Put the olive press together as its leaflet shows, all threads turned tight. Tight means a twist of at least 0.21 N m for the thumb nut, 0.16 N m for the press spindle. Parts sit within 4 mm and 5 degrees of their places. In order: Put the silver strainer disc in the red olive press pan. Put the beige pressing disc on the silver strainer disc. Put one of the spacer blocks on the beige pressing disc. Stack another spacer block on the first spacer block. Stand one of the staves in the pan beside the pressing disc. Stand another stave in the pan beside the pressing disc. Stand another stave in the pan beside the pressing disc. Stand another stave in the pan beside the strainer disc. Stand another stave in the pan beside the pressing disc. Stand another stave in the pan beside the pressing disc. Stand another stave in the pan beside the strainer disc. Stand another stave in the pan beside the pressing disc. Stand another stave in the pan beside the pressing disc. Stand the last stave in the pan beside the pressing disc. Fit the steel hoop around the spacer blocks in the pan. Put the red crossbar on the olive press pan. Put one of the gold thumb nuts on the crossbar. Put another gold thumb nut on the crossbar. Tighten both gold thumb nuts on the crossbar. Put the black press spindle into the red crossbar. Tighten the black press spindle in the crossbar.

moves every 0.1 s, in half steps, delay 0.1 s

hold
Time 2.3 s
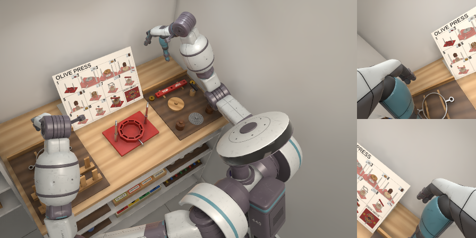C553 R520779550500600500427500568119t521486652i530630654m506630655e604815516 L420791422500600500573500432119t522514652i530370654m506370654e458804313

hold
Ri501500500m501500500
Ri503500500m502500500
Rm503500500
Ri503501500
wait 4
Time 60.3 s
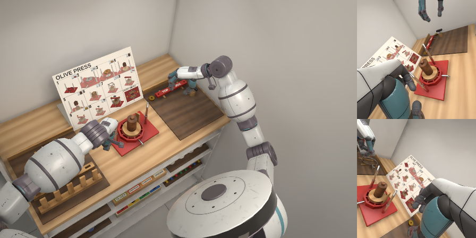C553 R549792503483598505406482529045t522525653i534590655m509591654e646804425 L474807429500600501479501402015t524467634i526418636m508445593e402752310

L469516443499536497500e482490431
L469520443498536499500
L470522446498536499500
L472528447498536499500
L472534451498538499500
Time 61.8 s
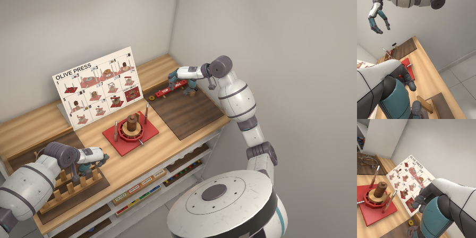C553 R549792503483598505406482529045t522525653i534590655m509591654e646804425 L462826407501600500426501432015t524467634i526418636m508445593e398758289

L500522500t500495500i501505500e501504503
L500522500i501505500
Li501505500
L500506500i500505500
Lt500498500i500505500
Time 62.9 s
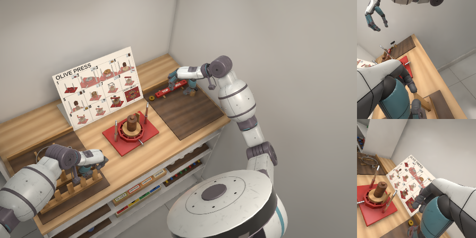C553 R549792503483598505406482529045t522525653i534590655m509591654e646804425 L462830407501600500426501432007t525463633i527425635m509446589e399759290

Lm500500496
L500496500m500500496
L500478500
L500458500m500500496
L500444500
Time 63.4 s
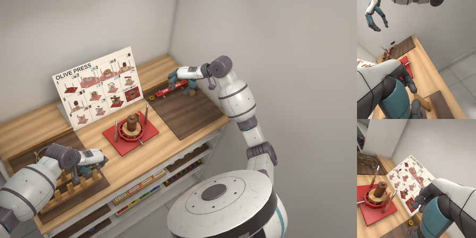C553 R549792503483598505406483529045t522525653i534590655m509591654e646804425 L462827407501600500426501432008t524463633i527425636m509446584e398758289

L502444501m500500496
L509444513500494500500
L521448530500488500500m500499498e499472526
L540458552501482498500e502476552
L552466571501476498500e508482572
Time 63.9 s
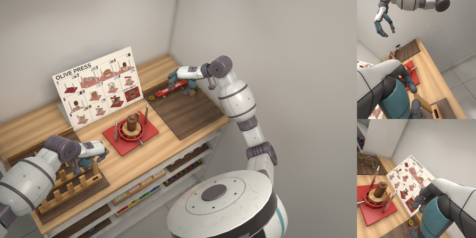C553 R549792503483598505406483529045t522525653i534590655m509591654e646804425 L465813411501600500430501428008t524463633i527425636m509445579e398751295

L561478582501474498500e515492585
L563480587503474499500e522494590
L564488588503474499500e527498592
L564494588503474499500e532504595
L564496590504474500500e538504593
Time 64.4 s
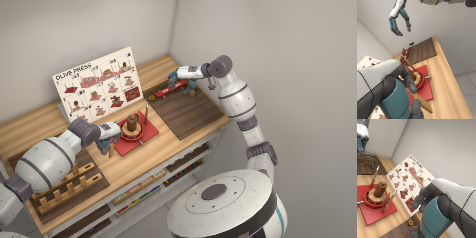C553 R549793503483598505406483529045t522525653i534590655m509591654e646804425 L481809432503600501449502414008t524463633i527425636m509445579e404750318

L564498590504474500500e542506593
L564502590504474500500e547512591
L562504589504474500500e552516591
L562508589504472500500e557516589
L559518586504472500500e561520586
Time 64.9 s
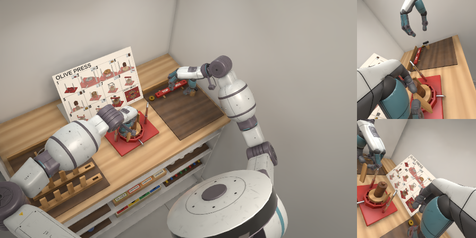C553 R549792503483598505406483529045t522525653i534590655m509591654e646804425 L497808455503600503470504405008t524463633i527425636m509445579e418752342

L552528578504476500500e561526573
L541540564504480502500e555532557
L525546541504486502500e539532534
L511550519502492501500e520532514
L500532504
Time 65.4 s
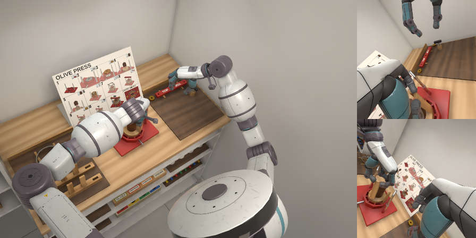C553 R550793503483598505406483529045t522525653i534590655m509591654e646804425 L508817471502600505487505401008t524463633i527425636m509445579e430759355

hold
hold
hold
hold
hold
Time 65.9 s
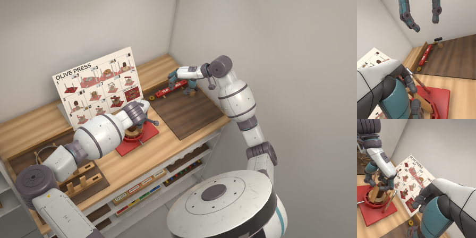C553 R549792503483598505406482529045t522525653i534590655m509591654e646804425 L508820471502600505488506401008t524463633i527425636m509445579e430760355

hold
L499508502503496499500
L499516502504492497500
L500522500
L500516500
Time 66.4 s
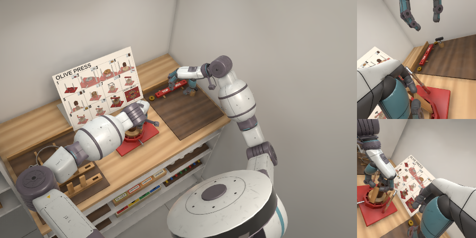C553 R549792503483598505406483529045t522525653i534590655m509591654e646804425 L508822472503600507491507401008t524463633i527425636m509445579e430763354

hold
hold
L500500500
hold
L500502500
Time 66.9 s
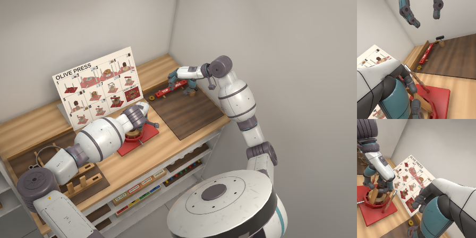C553 R549792503483598505406482529045t522525653i534590655m509591654e646804425 L508824472503600507491507401008t524463633i527425636m509445579e430764354

L500512500
L500522500t501496499i501505497m500499500
L500524500t500499500i500502499m500499500
L499518502t500501500i500499500m500501500
L499510502m500501500
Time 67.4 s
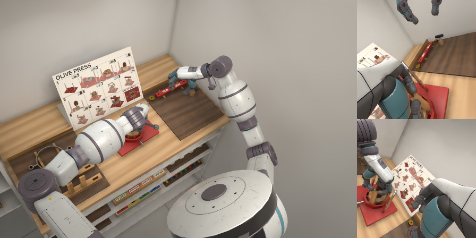C553 R549792503483598505406483529045t522525653i534590655m509591654e646804425 L508828472503600507491507401009t524464633i527425635m509444579e431767354

Lt500501500i500498500
Lt500502500i500498500
Lt500504500i500496500
L500498500i499494500m500501506
L500492500t500502500m500500507
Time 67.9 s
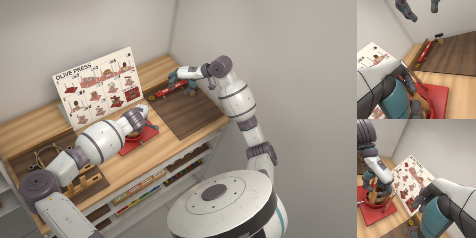C553 R549792503483598505406482529045t522525653i534590655m509591654e646804425 L508828472503600507491507401013t524467633i526421636m509445579e431767354

L495470496t500499500m500500507e490478498
L488448488500502500500m500500508e480464491
L471442468500510500500m500500507e461458470
L452454446497518501500e445462447
L433468431497526501500e435466427
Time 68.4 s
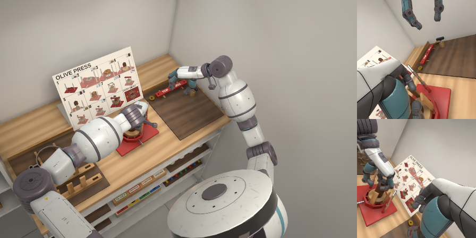C553 R550792503483598505406482529045t522525653i534590655m509591654e646804425 L504819468503600507487507401014t524466633i526417636m509446591e423759348

L421476423497528501500m500500501e433466413
L416484420496530500500e435470407
L416490420496530500500e443474406
L414494424496530500500e451480408
L412494425496530500500e457482409
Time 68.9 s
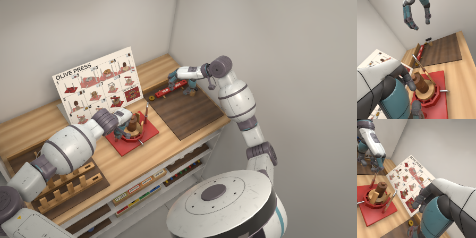C553 R549793503483598505406482529045t522525653i534590655m509591654e646804425 L484814448503600505462505408014t524466633i526417636m509446593e408752325

L410500424496530500500e464488412
L410502424496530500500
L411502427497530501500
L411506427497530501500
L411512427496528503500e485506429
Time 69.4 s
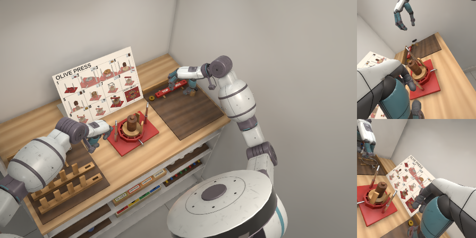C553 R549792503483598505406482529045t522525653i534590655m509591654e646804425 L461813429502600503439504421014t524466633i526417636m509446593e400752303

L412518429495526502500e489504435
L421528438497520501500e492508443
L434540449498512499500
L458552467497506501500
L479550483
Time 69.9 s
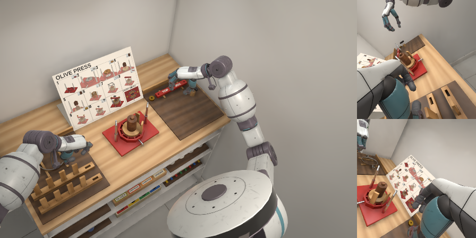C553 R549793503483598505406482529045t522525653i534590655m509591654e646804425 L441820413502600501426502432014t524466633i526417636m509446593e398755289

L495534496
L498514499
hold
hold
L500510500
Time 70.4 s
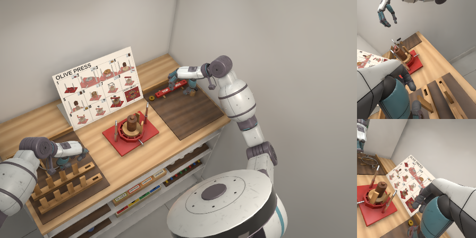C553 R549792503483598505406482529045t522525653i534590655m509591654e646804425 L440826412501600501426501433014t524466633i526417636m509446593e398757288

L500518500498498499500t500499500i500502500
L500522500t500495500i501505500
L500518500i501505500
L500512500i501505500
Li500505500
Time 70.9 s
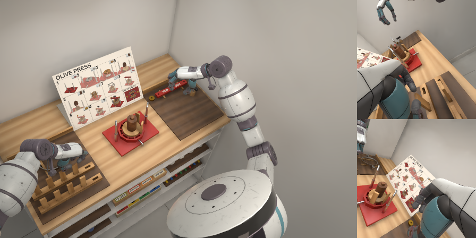C553 R549792503483598505406483529045t522525653i534590655m509591654e646804425 L440830412501600500427501432008t524462633i526422636m509446593e398759289

Lt500499500i500505500
Lt500502499i500501499
L500502500t501499499i501502498m500500498
Lt501496498i501504497m500501496
hold
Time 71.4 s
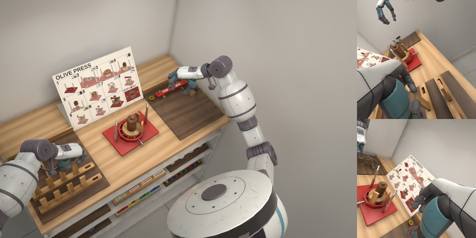C553 R549792503483598505406483529045t522525653i534590655m509591654e646804425 L440830412501600500427501432008t524463633i527424635m509446592e398759289

Lt500494498i500506498m500500496
Li501506498m500500496
Lm500500496
Lm500500496
Lm500500496
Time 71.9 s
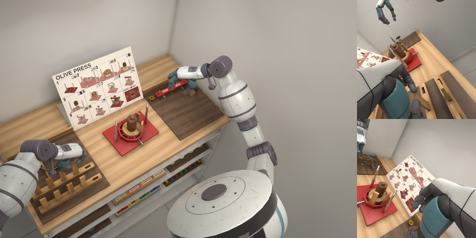C553 R549792503483598505406482529045t522525653i534590655m509591654e646804425 L440830412501600500427501432007t524463633i527424635m509446585e398759289

Lt500496498i500504498m500500496
Lt500497499i500503499m500499497
L500498500m500499500
L500478500e496484498
L500454500m500500502e495474497
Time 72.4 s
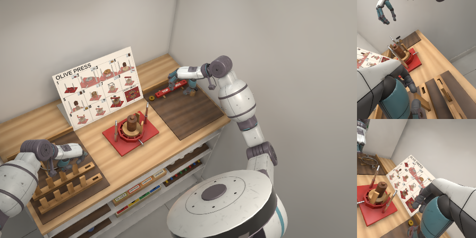C553 R549792503483598505406483529045t522525653i534590655m509591654e646804425 L440830412501600500427501432008t524463633i526424636m509445581e398758289

L501438503e495470497
L505440504m500500501e497476501
L512442521e500478520
L524446542e503480541
L543456569500498500500e507484570
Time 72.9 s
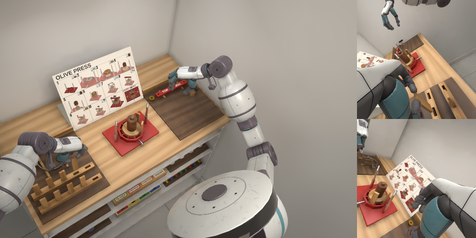C553 R549792502483598505406482529045t522525653i534590655m509591654e646804425 L442815415501600500427501432008t524463633i526424636m509445583e398752293

L554466587500496500500e513486588
L560474597e521490601
L561480600500496500500e528492604
L563490596e533496604
L563496596500496500500t501496498i501504498m500499499e538496602
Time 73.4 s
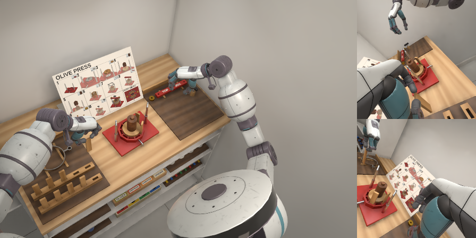C553 R549792503483598505406483529045t522525653i534590655m509591654e646804425 L456807438502600499429501430008t524463633i526424636m509445583e404749318

L562498598i501505498m500499497e543498600
L563498601502496501500t500495498e549498598
L564502599t500494498m500500497e554500596
L564506599502496501500e559502595
L562510598i501506497e566504593
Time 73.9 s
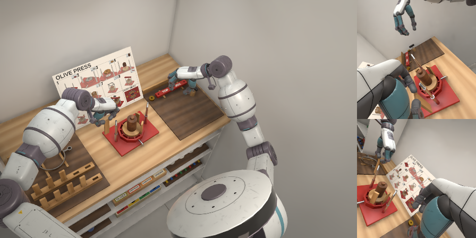C553 R549792503483598505406483529045t522525653i534590655m509591654e646804425 L473807463502600498430500428008t524463633i527425636m509444580e418749344

L561518595502498501500e571508589
L557530585
L548540571
L529548547
L511548523
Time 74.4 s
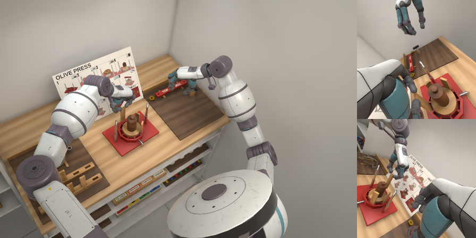C553 R549793503483598505406483529045t522525653i534590655m509591654e646804425 L487814484502600498431500427008t524463633i527425636m509445579e435753363

L502536505
Lt501495498i501505498
Lt500497499i500503499m500500501
Lm500500503
hold
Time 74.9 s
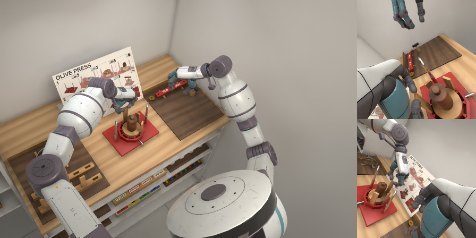C553 R549792503483598505406482529045t522525653i534590655m509591654e646804425 L488819486502600499431500427008t524463633i526424636m509445579e436756363

Lm500500503
L498504499
L498514499499498497500
L498520499
L499520502499500497500
